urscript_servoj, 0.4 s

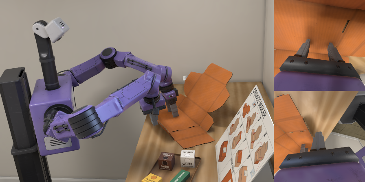R joints 142 62 53 114 -29 -91 -26, 451 -214 99, 7 29 -95, -99 -10 -11, 0. L joints 113 10 66 71 -45 -89 86, 595 17 17, 18 1 -98, -6 100 0, 60. Torso joints 568. Base. Camera 204 -1480 742, 14 92 -36, 98 -18 -10
servoj([2.4809, 1.0766, 0.9268, 1.9837, -0.5026, -1.5894, -0.4556]) # right
rq_move(255) # right
servoj([1.9711, 0.1681, 1.1486, 1.2373, -0.7815, -1.5449, 1.4937]) # left
rq_move(91) # left
set_torso([0.568])
set_base([0.000, 0.000, 0.0000])

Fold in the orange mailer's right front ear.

servoj([2.3332, 1.0645, 0.8797, 1.9674, -0.6559, -1.4266, -0.5930]) # right
servoj([1.9489, 0.1732, 1.1433, 1.2425, -0.7991, -1.5227, 1.4753]) # left
rq_move(89) # left
set_torso([0.567])
set_base([0.000, 0.000, 0.0004])
